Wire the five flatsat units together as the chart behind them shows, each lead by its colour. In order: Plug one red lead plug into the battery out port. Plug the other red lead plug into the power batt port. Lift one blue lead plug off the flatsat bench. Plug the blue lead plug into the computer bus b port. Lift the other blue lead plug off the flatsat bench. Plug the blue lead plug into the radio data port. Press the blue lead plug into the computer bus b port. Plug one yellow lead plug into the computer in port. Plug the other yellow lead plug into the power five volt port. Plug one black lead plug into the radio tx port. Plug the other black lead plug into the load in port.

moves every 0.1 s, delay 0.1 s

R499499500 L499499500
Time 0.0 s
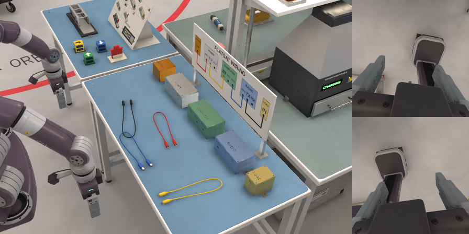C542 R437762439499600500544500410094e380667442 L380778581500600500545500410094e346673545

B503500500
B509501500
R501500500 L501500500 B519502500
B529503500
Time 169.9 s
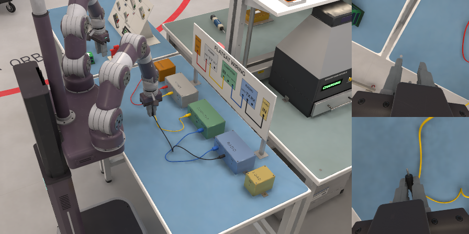C542 R476825613500600501590499544013e462708580 L408796699500600499576500435031e402687652

R536487456499522501500
R539492452499523500500
R540494450499523499500
R540496450499523499500
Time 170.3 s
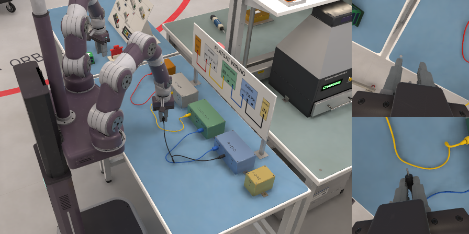C542 R491819595499600501599501513013e471701569 L408796699500600499576500435031e402688652

R540498450499523499500
R540500450499523500500
R540500450499523500500
R540500450499522499500
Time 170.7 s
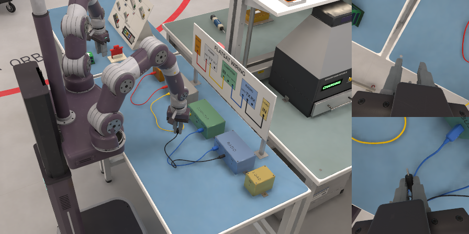C542 R508819575499600501598501480013e483699556 L408796699500600499576500435031e402688652

R540499450499522499500
R540499450499523499500
R540500449499523499500
R540500449499523500500
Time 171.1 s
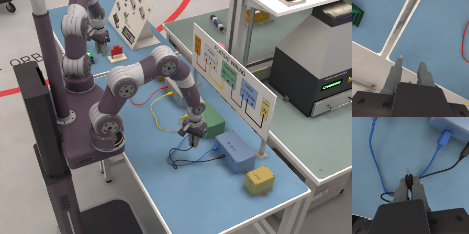C542 R525819555500600501586501449013e492700543 L408796699500600499576500435031e402688652

R540499450499523500500
R539499451499523499500
R539500453499522499500
R536505460499519499500
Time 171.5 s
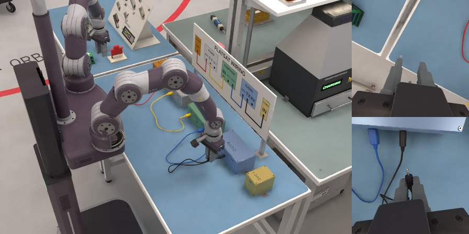C542 R542819535499600501564501423013e501704530 L408796698500600500576500435031e402688652

R530510471499515500500
R521511483499510500500
R513509492499506499500
R506505497
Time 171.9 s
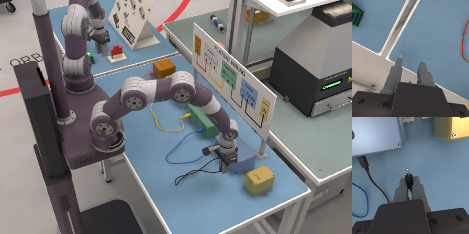C542 R553823525499600500548501412013e508712523 L408796698500600500576500435031e402688652

hold
hold
hold
R503501494
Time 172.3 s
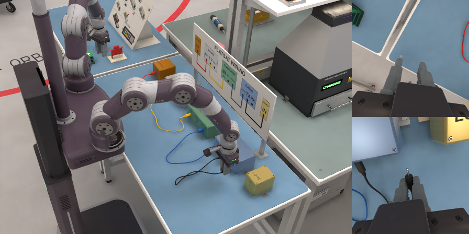C542 R554824524500600500547500412013e508714523 L408796698500600500576500435031e402688652

R507503487
R513506478
R517507470
R519509467
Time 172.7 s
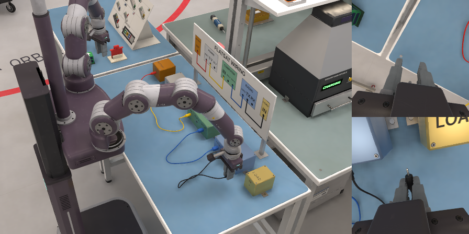C542 R559826518499600500547501412013e510717519 L408796698500600500576500435031e402688652

R520508469
R518507477
R516504486
R512501495
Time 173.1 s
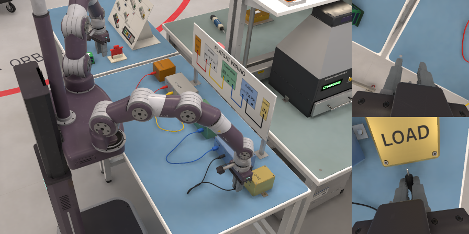C542 R567829507499600500547501412013e514726512 L408796698500600500576500435031e402688652

R507500501
R503499502
hold
hold
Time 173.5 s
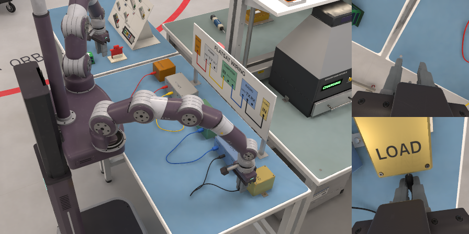C542 R570829506500600500547500412013e515730512 L408796698500600500576500435031e402688652

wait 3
R499499500
hold
hold
R500499501
R502500502
R504500502
R504499502
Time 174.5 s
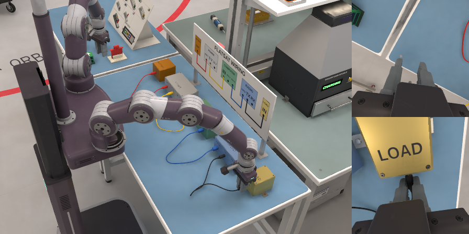C542 R571829507500600500547500412013e516730513 L408796698500600500576500435031e402688652

R504499502
R504499502
R505499503
R506499504
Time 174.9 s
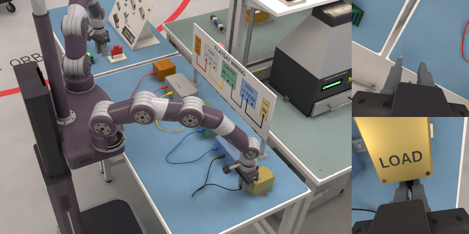C542 R572829508499600500547500412013e516732513 L408796698500600500576500435031e402688652

R507499504
R506499504
R507499504
R509499505
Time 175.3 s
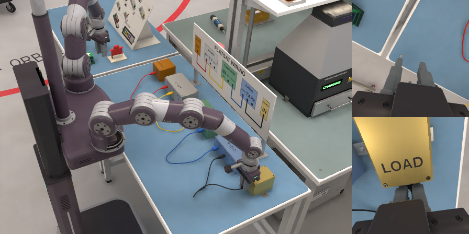C542 R574829508499600499547500412013e517734514 L408796698500600500576500435031e402688652

R511499506
R510499506
R512499506
R514499507
